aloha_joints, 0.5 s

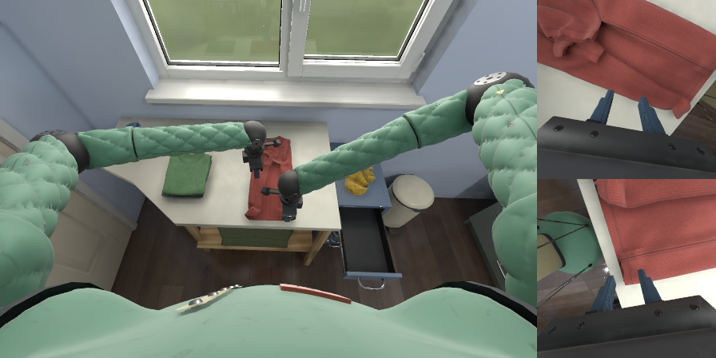R joints 76 31 -126 118 55 -60 13, 491 -72 826, -1 0 -100, 100 -4 -1, 40. L joints 59 33 -91 103 59 -79 -10, 658 48 870, 1 -1 -100, -99 -11 -1, 44. Torso joints 892. Base. Head 0 57. Camera 135 0 1637, 53 0 -85, 0 -100 0
[1.027, 0.575, -1.586, 1.799, 1.036, -1.371, -0.181, 0.40, 1.329, 0.534, -2.203, 2.057, 0.959, -1.051, 0.231, 0.36, 0.892, 0.000, 0.000, 0.000, -0.002, 1.001]

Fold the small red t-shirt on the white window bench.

[0.970, 0.650, -1.647, 1.999, 0.937, -1.380, -0.145, 0.45, 1.330, 0.534, -2.202, 2.057, 0.961, -1.051, 0.230, 0.36, 0.891, 0.000, 0.000, 0.000, 0.000, 1.000]
